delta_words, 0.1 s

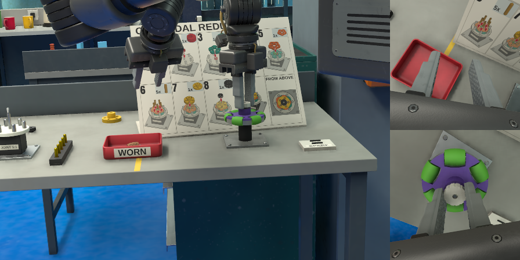R 99 291 1322, 0 100 0, 71 0 71, 25. L -113 227 1283, -24 75 61, 93 0 36, 38. Base. Camera 1236, -1 26 97, 100 4 0

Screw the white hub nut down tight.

R right 0 ccw 1 open 22 L right 0 B500500500
